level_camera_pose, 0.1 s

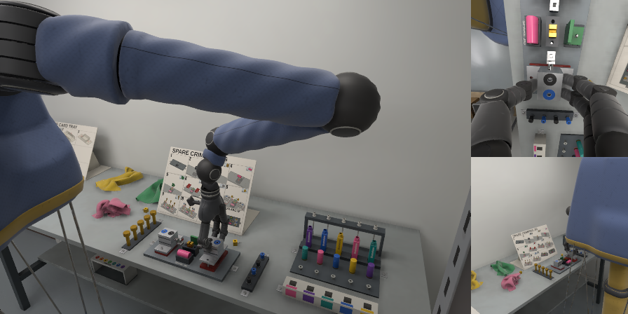R -91 652 842, 0 100 0, 42 0 91, 38, tips 0 -31 176, 15 30 178, -15 30 178. Base. Camera 1543, -1 38 92, 100 3 0
R477663460500600500542500591038t500500500i500500500m500500500 B500500500

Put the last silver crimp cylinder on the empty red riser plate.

R477664460500600500542500591023t500526490i500479493m500478493
